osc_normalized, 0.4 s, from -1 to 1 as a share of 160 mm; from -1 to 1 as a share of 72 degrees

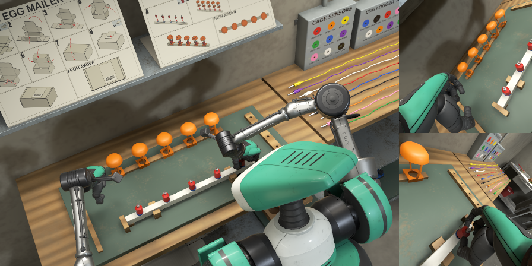R 497 -79 67, 0 2 -100, 39 -92 -2, 8, tips 17 31 107, 21 62 109, 7 45 62, -10 43 56, -22 42 51. L 534 389 181, 0 1 -100, -90 44 0, 17, tips 17 -25 106, 17 -70 108, 6 -44 74, -10 -40 66, -21 -39 59. Base. Camera -423 447 1306, 65 -27 -71, -46 -88 -9

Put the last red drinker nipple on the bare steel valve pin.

[-0.003, 0.017, 0.001, -0.005, 0.003, -0.455, 1.00, 0.012, 0.000, 0.000, 0.000, 0.000, 0.000, 0.000, 0.000, 0.000, 0.000, 0.000, 0.000, 0.000, 0.000, 0.000, 0.000, 0.000, 0.000, 0.000, 0.000, 0.000, 0.65, 0.000, 0.000, 0.000, 0.000, 0.000, 0.000, 0.000, 0.000, 0.000, 0.000, 0.000, 0.000, 0.000, 0.000, 0.000, 0.000, 0.000, 0.000]
